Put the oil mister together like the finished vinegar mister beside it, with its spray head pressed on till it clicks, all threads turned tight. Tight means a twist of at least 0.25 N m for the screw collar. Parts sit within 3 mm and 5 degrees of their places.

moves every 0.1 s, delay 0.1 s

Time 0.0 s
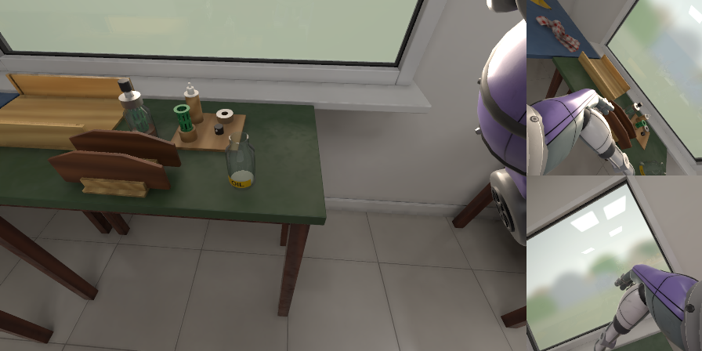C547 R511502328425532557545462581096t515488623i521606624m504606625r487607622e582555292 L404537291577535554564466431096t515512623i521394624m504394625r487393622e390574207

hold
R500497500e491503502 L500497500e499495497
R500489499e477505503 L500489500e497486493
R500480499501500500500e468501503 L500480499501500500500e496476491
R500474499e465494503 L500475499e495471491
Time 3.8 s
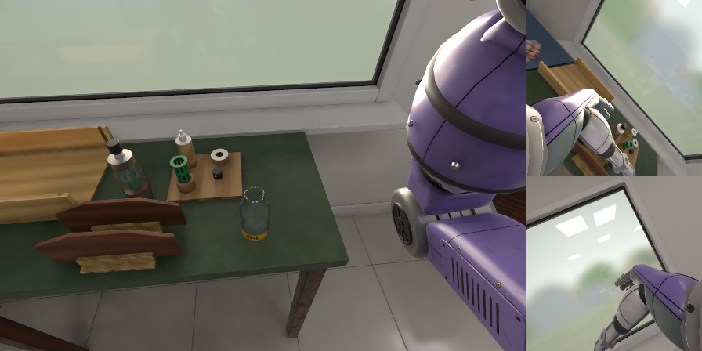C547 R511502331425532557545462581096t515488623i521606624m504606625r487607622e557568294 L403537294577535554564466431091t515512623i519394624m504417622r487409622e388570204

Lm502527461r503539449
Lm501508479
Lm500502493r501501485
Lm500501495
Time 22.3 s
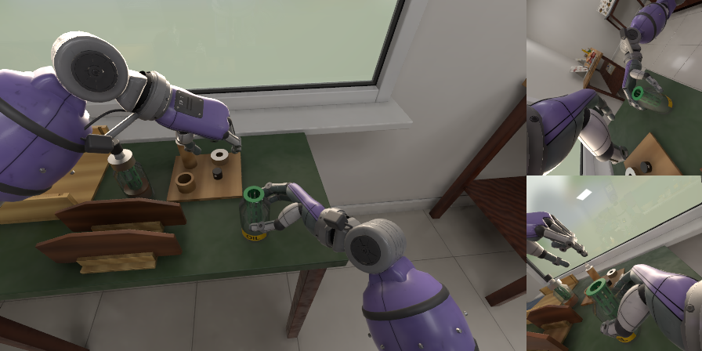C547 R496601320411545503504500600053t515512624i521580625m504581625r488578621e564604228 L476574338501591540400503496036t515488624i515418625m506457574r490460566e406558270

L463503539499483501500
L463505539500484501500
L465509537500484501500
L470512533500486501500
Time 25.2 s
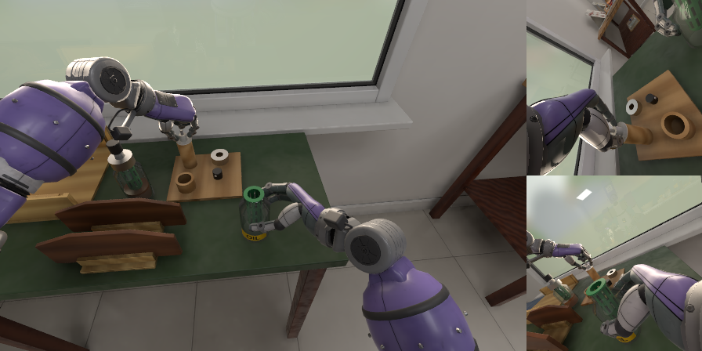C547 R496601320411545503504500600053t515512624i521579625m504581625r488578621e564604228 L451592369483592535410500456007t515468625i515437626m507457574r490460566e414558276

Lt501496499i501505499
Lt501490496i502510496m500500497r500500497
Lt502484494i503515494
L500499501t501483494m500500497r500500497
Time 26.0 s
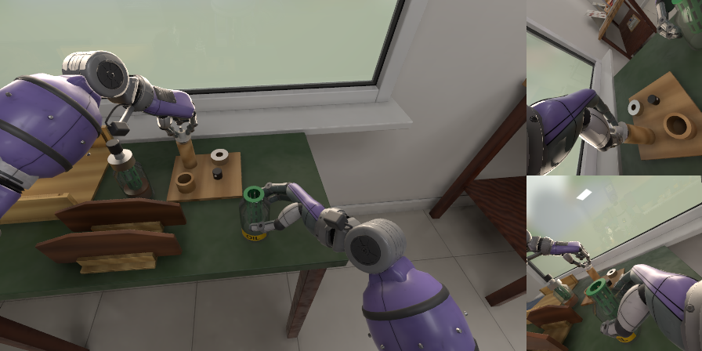C547 R496601320411545503504500600053t515512624i521579625m504581625r488578621e564604228 L451588369483592535410500456004t515466624i516439625m507456570r490460561e413556276

L501457500
L503456497500501500500m500500497r500499497
L512459487500502500500
L522463475500502500500m500500497
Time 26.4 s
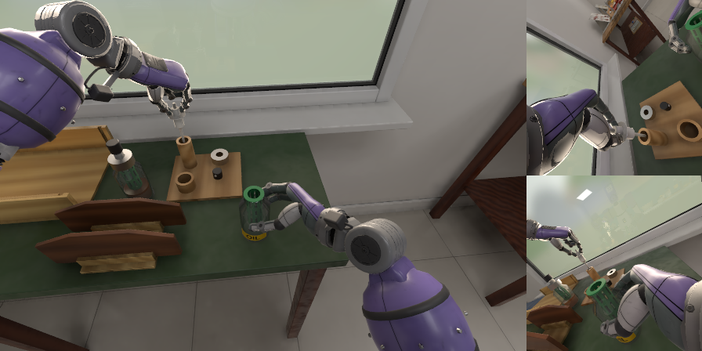C547 R496601320411545503504500600053t515512624i520580625m505581625r488578621e564604228 L452571369483592535410500457004t515466624i516439625m507456567r490459558e413549279

L530471467500503500500r500499499
L533480463499503500500
L536487460499503500500m500499499r499499499
L536491460499503499500e497501498
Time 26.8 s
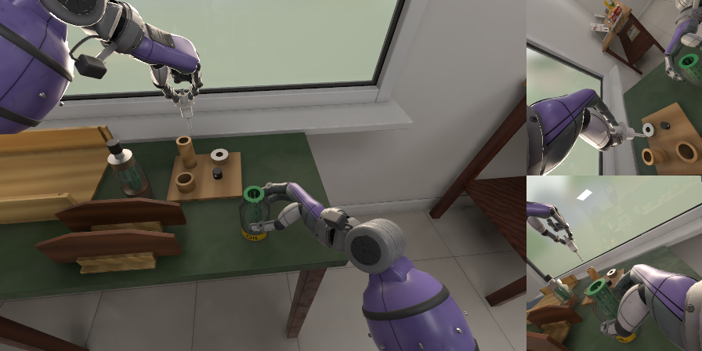C547 R496601320411545503504499600053t515512624i520580625m505581625r488578621e565604228 L463558356484592536408500460004t515466624i516439625m507456564r490458556e410546278

L536495459499503499500
L537498459499503500500
L538501459499503500500
L538503459499503500500
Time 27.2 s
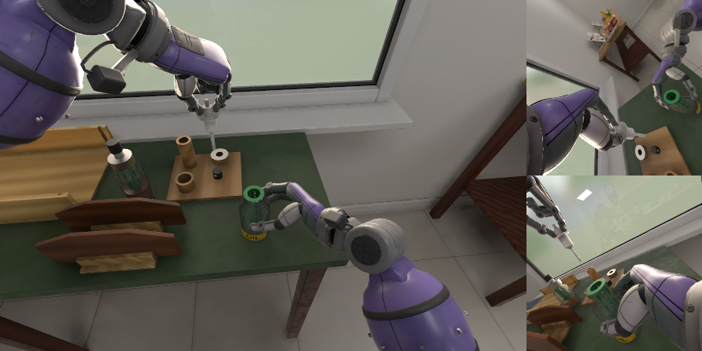C547 R496600320411545503504499600053t515512624i520580625m505581625r488578621e565604228 L478555339486592536407500464004t515466624i516439625m507455563r489457556e410547278

L534507462499503499500
L530510466500503499500
L521511477500502500500
L511510488
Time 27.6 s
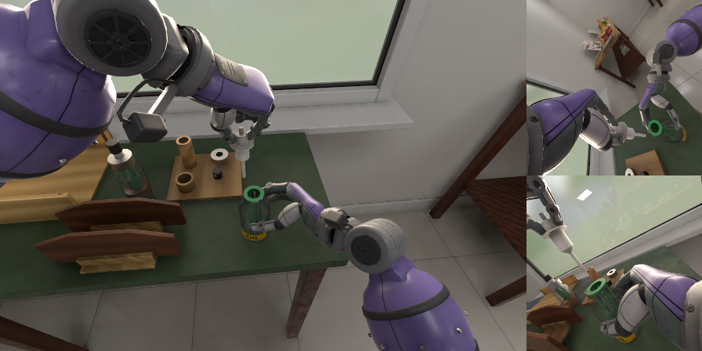C547 R496600320411545503504499600053t515512624i520580625m505581625r488578621e564604228 L493558323488592537405501468004t515466624i516439625m507455563r489457556e414550280

L505507495499501500500
L502504498
hold
L500501500
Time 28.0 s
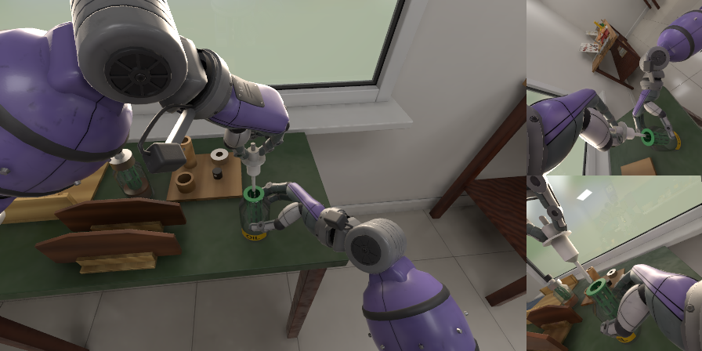C547 R496600320411545504504499600053t515512624i520580625m505581626r488578621e564604228 L496561319488592537405500469004t515466624i516439625m507455563r489457556e416552280

hold
hold
hold
L499507502501500499500
L498516502502500499500
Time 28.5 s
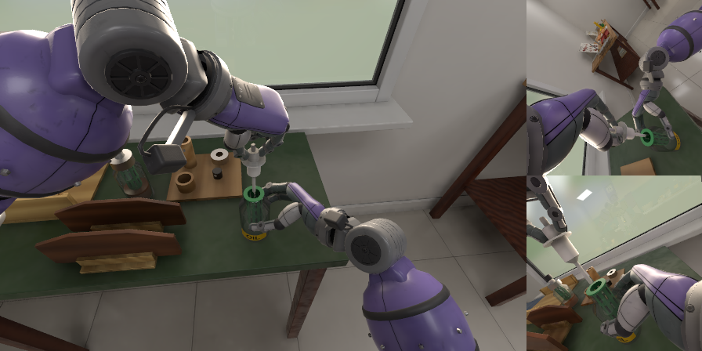C547 R496600320411545504504499600053t515512624i520580625m505581626r488578621e564604228 L496561319488592537405500469004t515466624i516439625m507455563r489457556e416552280

L498526502502500499500
L499531501
L500527500
L501520500
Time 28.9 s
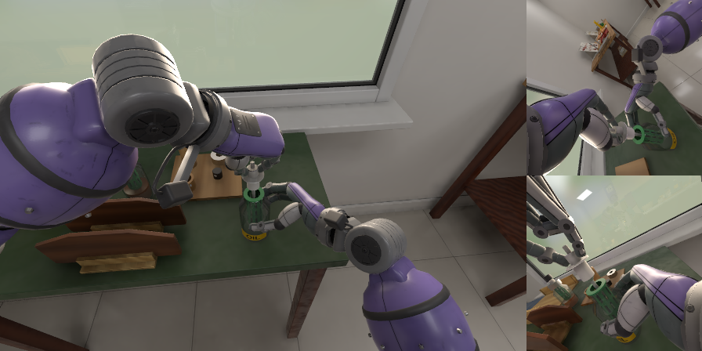C547 R496600320411545504504499600053t515512624i520580625m505581625r488578621e564604228 L495572320489592538405502469004t515466624i516439625m507455563r489457556e414558275

L500517500
L500516500
L500516500
L500516500
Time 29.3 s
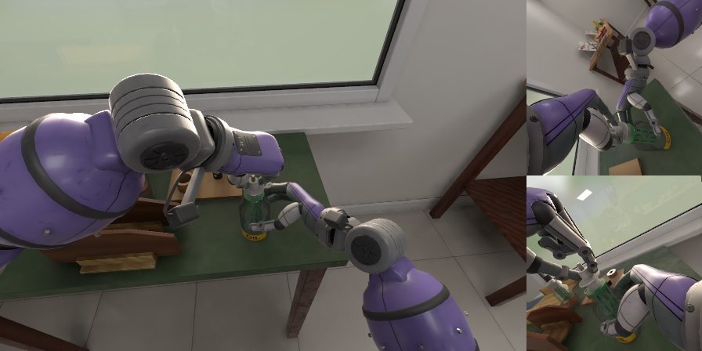C547 R496600320411545504504499600053t515512624i520580625m505581626r488578621e564604228 L495579320489592539405502469004t515466624i516439625m507455563r489457556e413562273

L500511500
hold
Ri500477495m499487497
hold
hold
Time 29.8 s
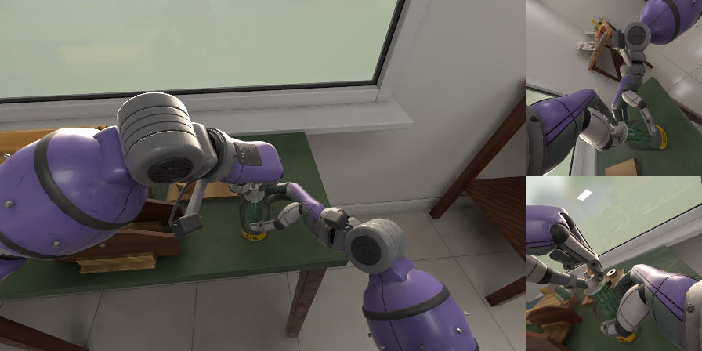C547 R496600320411545504504499600053t515512624i521579625m504581625r488578621e564604228 L495583320489592539405502469004t515466624i516439625m507455563r489457556e413565271

Lt502492498i501508498
L500499500t499500500i500501500
Lt500501500i500499500
L500499501t500502500i500499500
L500498501t500502500i500498500
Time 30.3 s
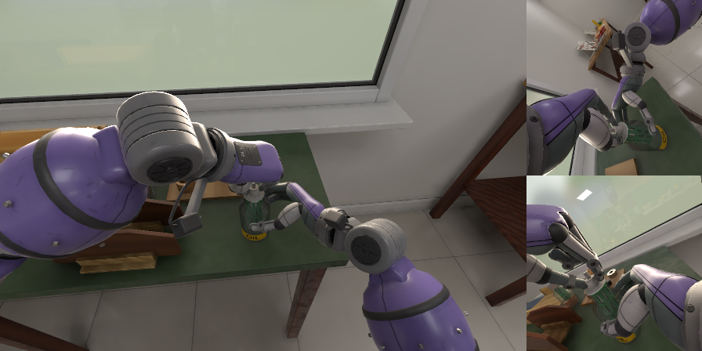C547 R496600320411545504504499600053t515512624i521579625m504581625r488578621e564604228 L495582320489592538405502469006t515468624i516438626m507455563r489457556e413565271

L500496500t500502500i500497500
L500491500t500508500i500492500m500500502r500501504
L500485501500499500500t500514500i499487500m500501507r501502506
L498481504499495499500t500518500i499484500m500501509r501503507
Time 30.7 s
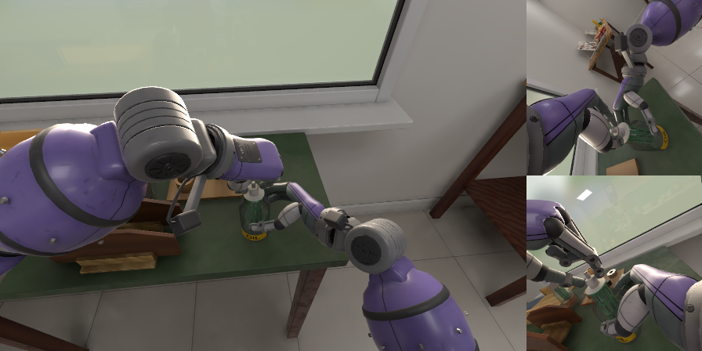C547 R496600320411545504504499600053t515512624i521579625m504581625r488578621e564604228 L495580320489592539405502469011t515471624i516434626m507455563r489458556e413564272

L496481508499490498500t500519500i499482500r500501506
L494486514499486497500t500519500i500482500m499500505r500500504
L492492518499484496500t500516500i500485500
L490497521499482495500r500500501
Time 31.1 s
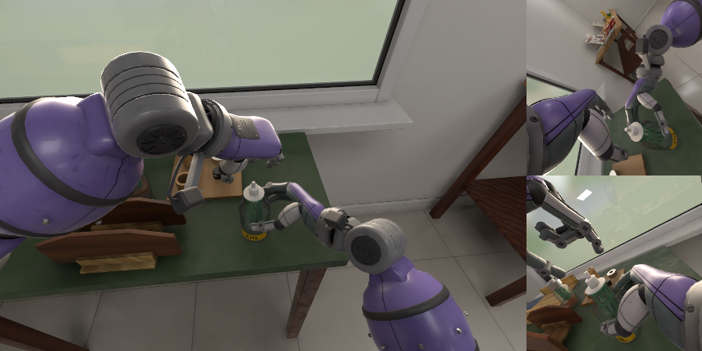C547 R496600320411545504504499600053t515512624i521579625m504581625r488578621e564604228 L494573323487592536410504457044t515493625i514412626m507456572r490460564e414561275

L489501520499482496500i500497499r500500501
L490502520499482496500
L490503520499482496500e505500502
L490504520498482496500e505500503
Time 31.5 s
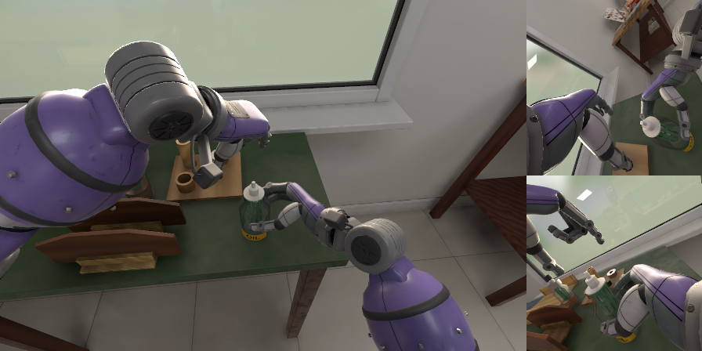C547 R496600320411545504504499600053t515512624i521579625m504581625r488578621e564604228 L489573331485594530424509435058t515503625i515404625m506456574r490460566e416562275

L490504521499482496500e507501503
L490505521499482496500
L490505520499482496500
Rt501542487r500495500 L490507519499482496500
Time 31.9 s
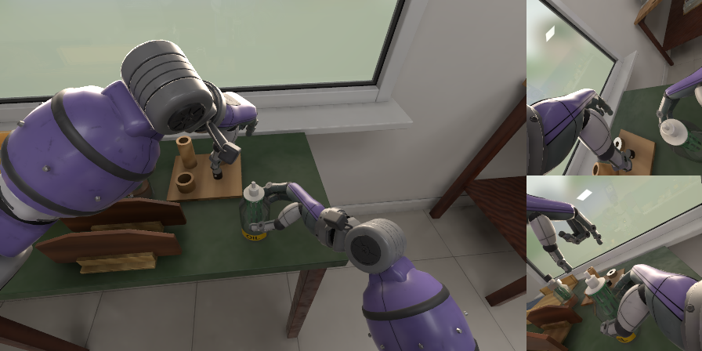C547 R496601320411545504504499600053t515512624i521579625m504581625r488578621e564604228 L485575339483596524445511417058t515503625i515404625m506456574r490460566e419562277

L490507519499482496500
L491508520499482496500
L491509519499482496500
L491510518499482496500
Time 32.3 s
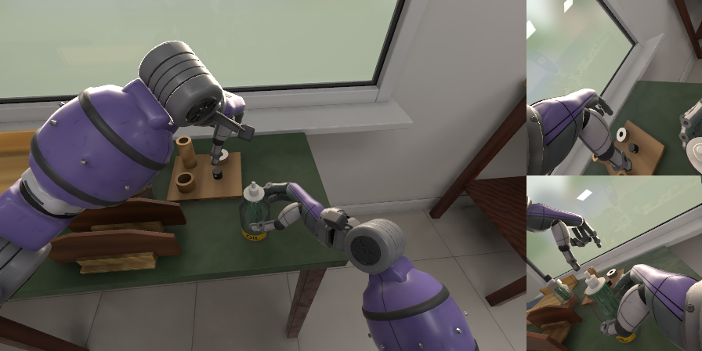C547 R496601320411545504504499600053t515512624i521580625m504581625r488578622e564604228 L481578347484597517469512406058t515503625i515404625m506456574r490460566e423563278

L490510518499482496500
L491511519499482496500
L491512518499482496500
L491512517499482496500
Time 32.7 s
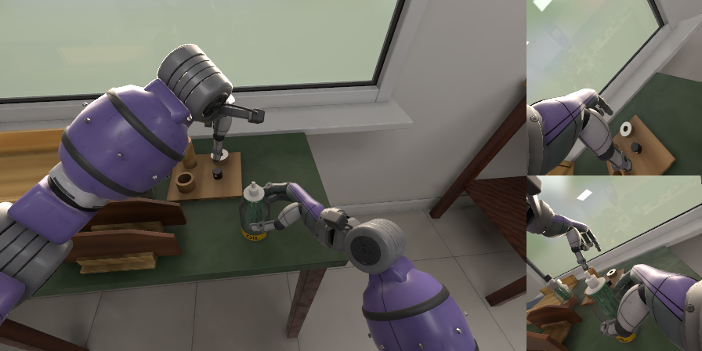C547 R496601320411545504504499600053t515512624i521580625m504581625r488578622e564604228 L477582355486598511495510401058t515503625i515404625m506456574r490460566e429565280

L491513517499482496500
L492514516499482496500
L492515515499482496500e513497505
L492516514499482496500
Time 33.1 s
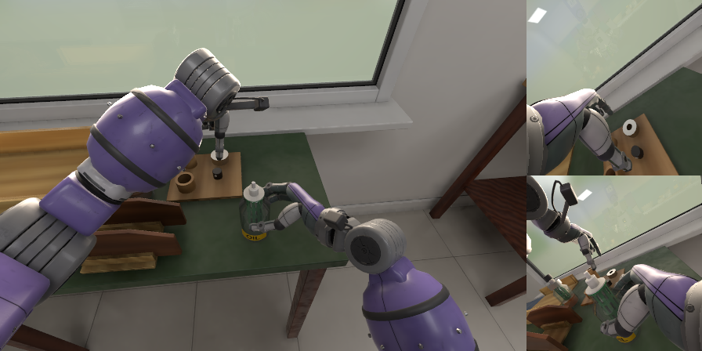C547 R496601320411545504504499600053t515512624i521580625m504581625r488578622e564604228 L474588361490599506522508403058t515503625i515404625m506456574r490460566e435565281

L493516513499483496500
L494518512499483496500
L495518511499482496500
L495516509499485497500
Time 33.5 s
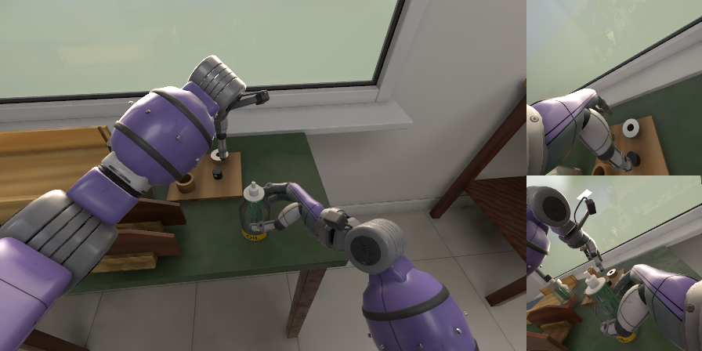C547 R496601320411545504504499600053t515512624i521580625m504581625r488578622e564604228 L471595367496600502547503412058t515503625i515404625m506456574r490460566e441564283

L497512506500489498500
L498508503500493499500
Rt500542487r501494499 L499504502500496499500
L499501501
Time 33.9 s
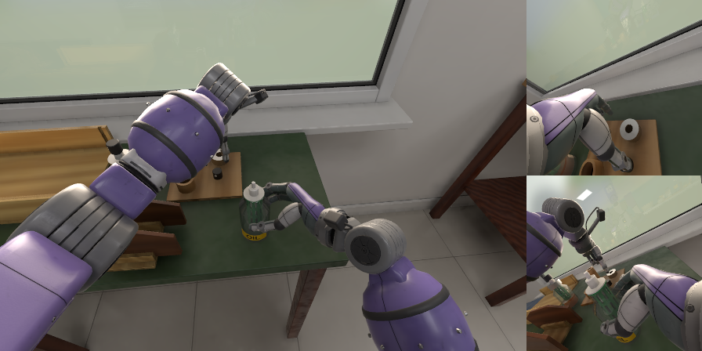C547 R496601320411545504504499600053t515512624i521580625m504581625r488578622e564604228 L469600369499600500562500421058t515503625i515404625m506456574r490460566e447563285

hold
L500501500
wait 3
Li501499500m500500501
Lt500502500i503497501m500499512
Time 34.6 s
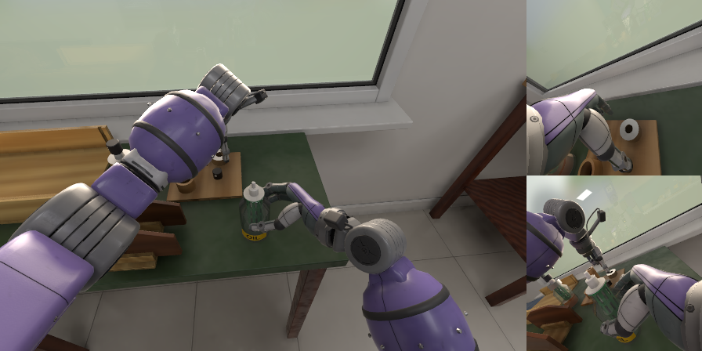C547 R496601320411545504504499600053t515512624i521580625m504581625r488578622e564604228 L469600370500600500562500422058t515503625i515404625m506456574r490460566e447563285

Lt500505500i506494500m499486535
Lt501508499i507493499m499463547
Lt501507498i506495498m501443537
Lm501456517
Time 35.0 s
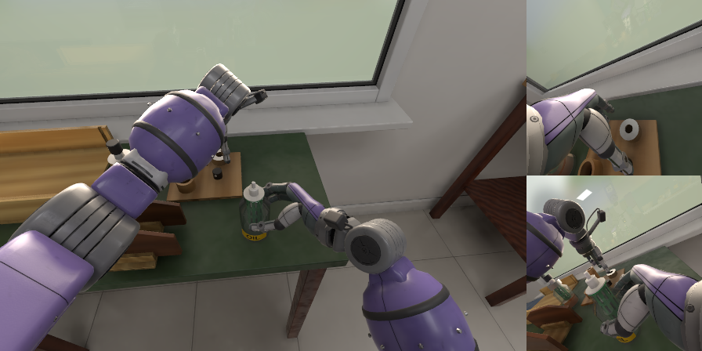C547 R496601320411545504504499600053t515512624i521580625m504581625r488578622e564604228 L469600370500600500562500422078t515510624i521399626m505435617r490460566e447563285

Lm501473502
Lm501488499
hold
hold
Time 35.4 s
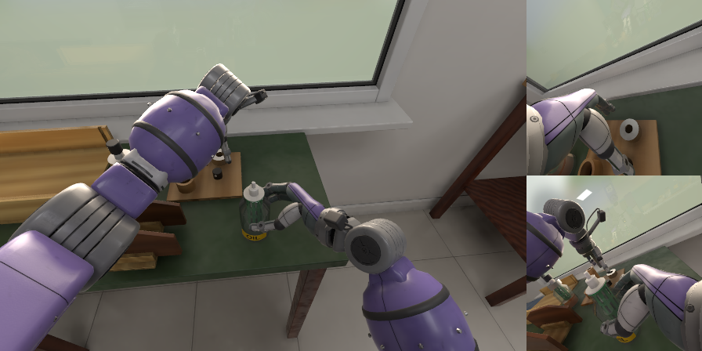C547 R496601320411545504504499600053t515512624i521580625m504581625r488578622e564604228 L469600370500600500562500422096t516512623i523399626m506396625r490460566e447563285

Lm500499500
hold
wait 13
L501505504t500490502i500501500m500504500
L501510508t500484502i500507500m500510500
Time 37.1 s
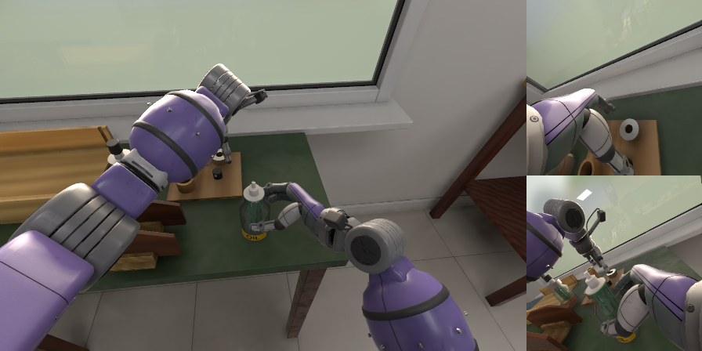C547 R496601320411545504504499600053t515512624i521580625m504581625r488578622e564604228 L469601370500600500562500422096t515512623i523399626m507394625r490460566e447563285

L502514510t500483501i500508499m500512500
L502515510t499487500m500512500e508493504
L501515507t499495500i501507499m500512500e504494503
L500514505t500493500i500503500m500504500e503496500
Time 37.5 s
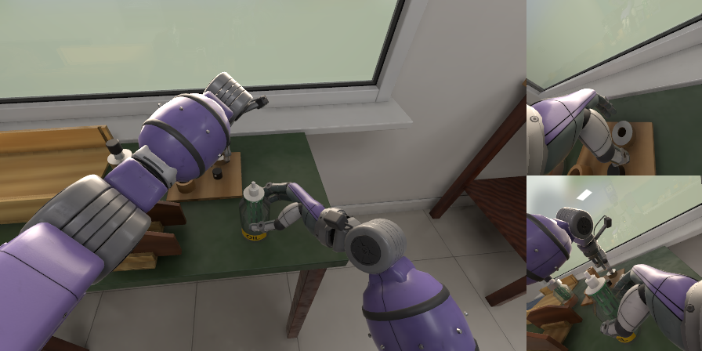C547 R496600320411545504504499600053t515512624i521580625m504581625r488578622e564604228 L470606373499600500563500422071t515493624i523408625m506408625r490460566e451560286

L500513503t501485500i500508501m500506500r500500498e502498499
L500512501t500499500i500504500m500502500r500500501e501500500
L500508500t500504500r500500501e500501499
Lr500500501
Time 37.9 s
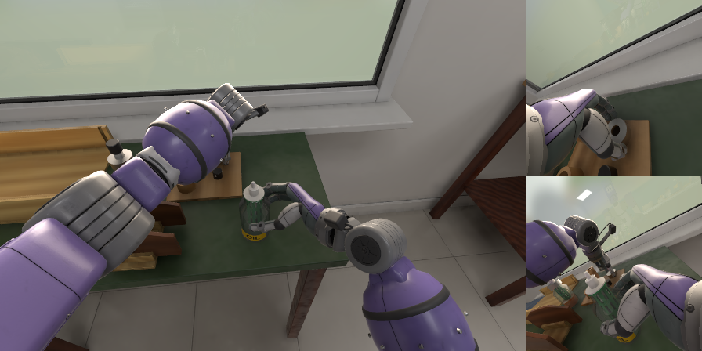C547 R496601320411545504504499600053t515512624i521580625m504581625r488578622e564604228 L470612374499600500562500422056t515486625i523415626m506414625r490460566e452559286

hold
hold
Lt500497500i500503500m500503500
Lt500495500i500505500m500505500
Li500505500m500505500
